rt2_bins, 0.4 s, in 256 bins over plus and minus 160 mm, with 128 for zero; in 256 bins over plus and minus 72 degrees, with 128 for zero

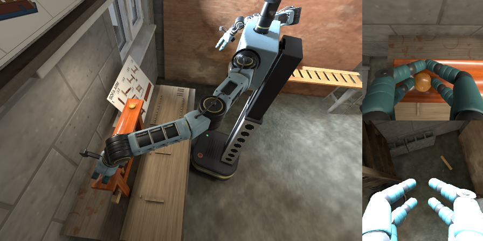R 269 -439 1021, 45 0 -89, 0 -100 0, 19, tips 18 -18 131, 19 18 131, -19 17 131, -19 -17 131. L 441 763 1107, 48 14 -87, 27 -96 0, 0, tips 18 9 127, 19 -2 124, -19 -20 130, -19 21 130. Base. Camera 111 890 1742, 18 -58 -80, -93 -37 5

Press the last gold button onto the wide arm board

0 128 128 128 128 128 128 211 128 128 128 128 128 128 128 128 128 128 128 128 128 127 126 128 128 128 255 128 128 128 128 128 128 128 128 128 128 127 127 128 128 128
